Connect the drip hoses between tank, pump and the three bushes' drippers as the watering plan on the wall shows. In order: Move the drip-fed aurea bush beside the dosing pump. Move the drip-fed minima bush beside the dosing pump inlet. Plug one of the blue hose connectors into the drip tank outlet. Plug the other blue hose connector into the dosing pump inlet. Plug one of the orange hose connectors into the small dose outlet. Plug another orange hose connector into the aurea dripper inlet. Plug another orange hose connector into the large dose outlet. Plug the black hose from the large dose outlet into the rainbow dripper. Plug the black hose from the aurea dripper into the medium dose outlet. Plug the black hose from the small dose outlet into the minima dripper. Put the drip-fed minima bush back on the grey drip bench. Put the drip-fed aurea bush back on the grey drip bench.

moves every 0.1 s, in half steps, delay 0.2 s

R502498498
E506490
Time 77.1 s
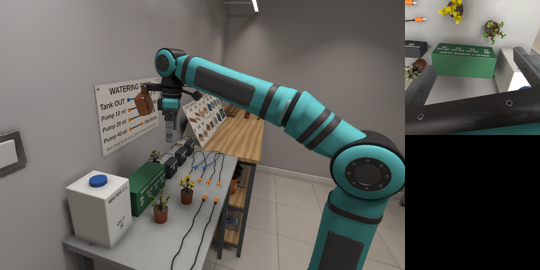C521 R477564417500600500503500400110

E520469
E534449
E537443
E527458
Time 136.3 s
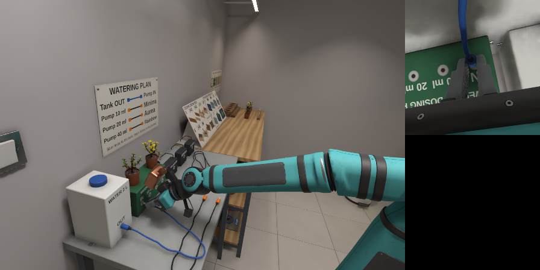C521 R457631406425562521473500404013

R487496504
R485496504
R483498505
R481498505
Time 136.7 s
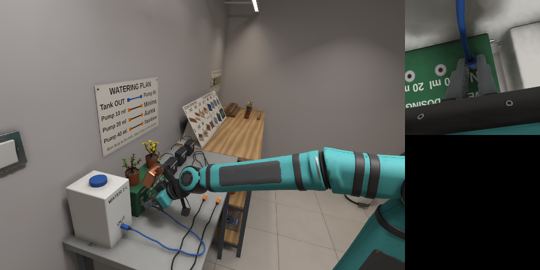C521 R455631407425563521473500404013

hold
hold
R498498501
R502498499
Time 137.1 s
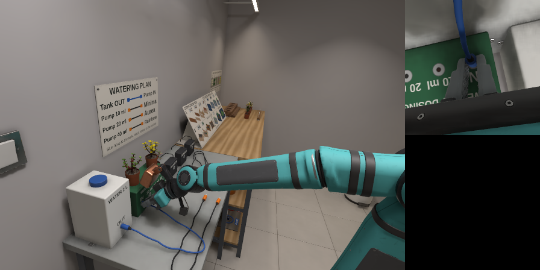C521 R454630407425563521473500404013

R504498499
hold
hold
R504496499500500500519
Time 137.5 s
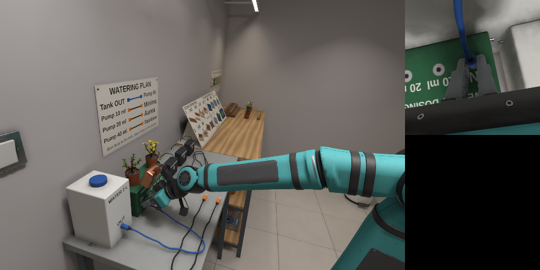C521 R454631407425562521473500404013

hold
hold
R502498499
R512488497
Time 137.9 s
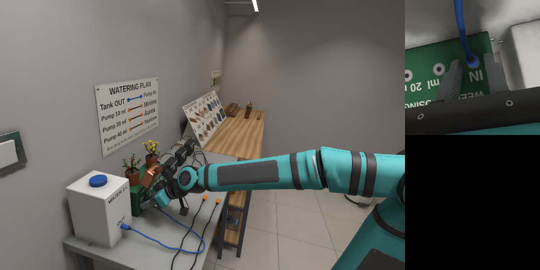C521 R454630407425562521473500404032

R529470492500502500500
R548458495500508500500
R563460503500522500500
R570474511500532500516
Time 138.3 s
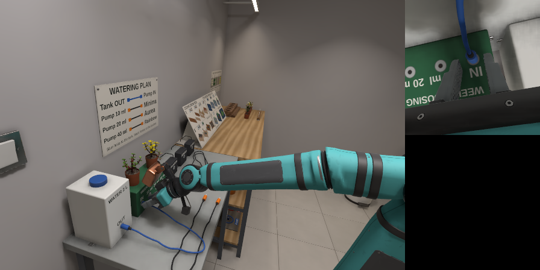C521 R457628407425562521472500404032

R566486516500538500500
R562494520500540500500
R559496523502542499500
R564498525502544499500
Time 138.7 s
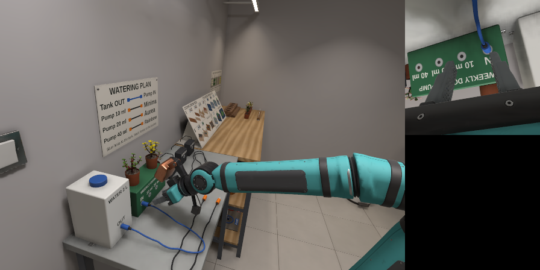C521 R469624409430562535455500411048

R570498529501548497500
R581496533499556498500
R589498534500562500500
R595500535500566500500
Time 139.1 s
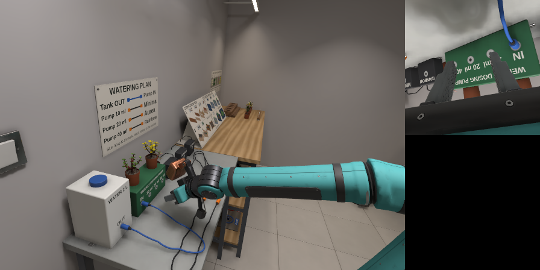C521 R480624413443563552432500426048

R597500536501566498500
R597502535501566498500
R595506534501566498500
R594508534499568497500
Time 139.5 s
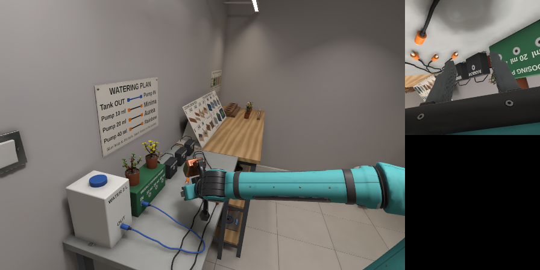C521 R496624419467563570409499458048

R594510534499566498500
R594510531498566498500
R586508527498558498500
R570506523498548498500
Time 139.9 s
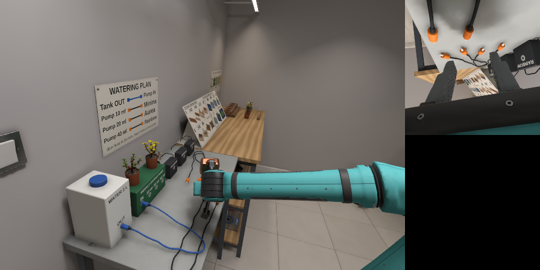C521 R513625425497564577400499497048

R548504515500534498500
hold
hold
R504500499
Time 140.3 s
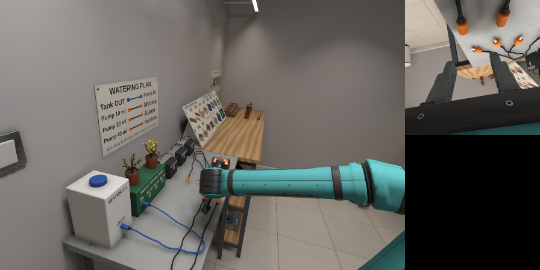C521 R524627429518564575403499524048

hold
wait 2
R502498499498500501484
hold
hold
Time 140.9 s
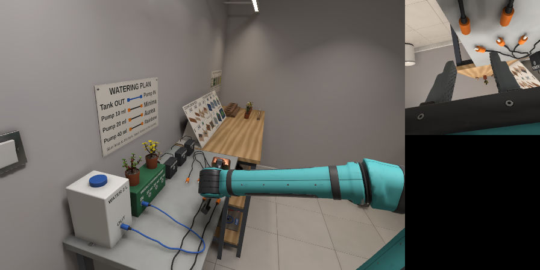C521 R525627429520564575403500525048

hold
R502502499
R500516500
R498534501
R497546503
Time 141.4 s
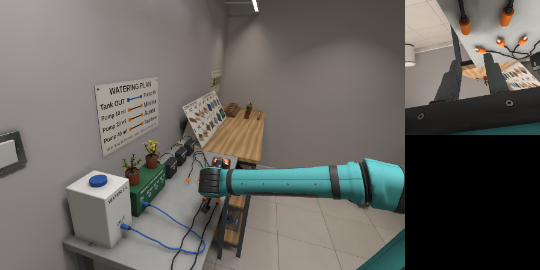C521 R525627429519564574403500525032

R497550503
R500546500
R502540499
R502524499
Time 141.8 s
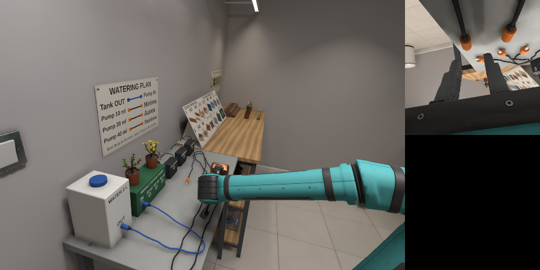C521 R524634430519564574403500526032

hold
hold
hold
R502498499500500500468
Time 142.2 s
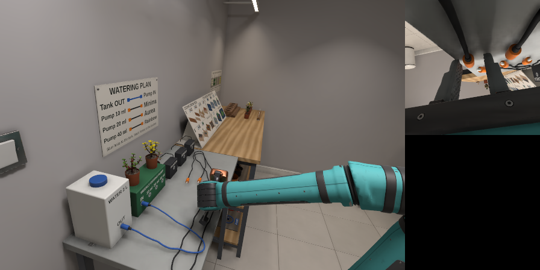C521 R524640430519564574403500525032

hold
hold
hold
R502494499500498500500
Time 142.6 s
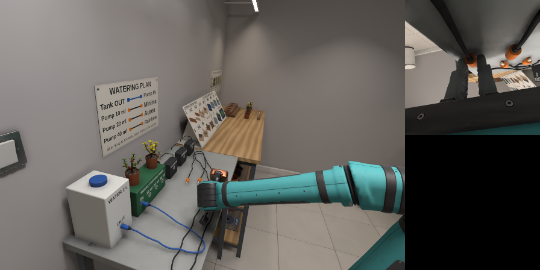C521 R524640430519564574403500525014

R500472500500490500500
R498446499500480500500
R484426496500464502500
R465422491500450502500
R439444487502440502500
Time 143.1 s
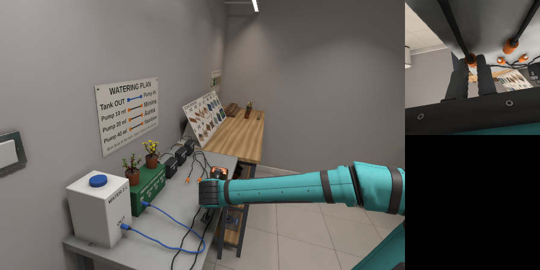C521 R524636430516564575402500520013

R421472481502438500500
R409496479500436500500
R402502478500436502500
R403504476500434502500
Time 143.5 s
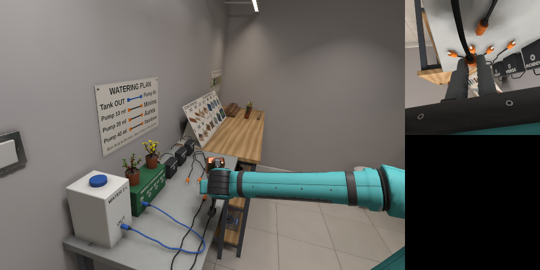C521 R515626428491564576401500488013

R402504476499434502500
R406504476499436502500
R407504477499438502500
R416502480499444502500
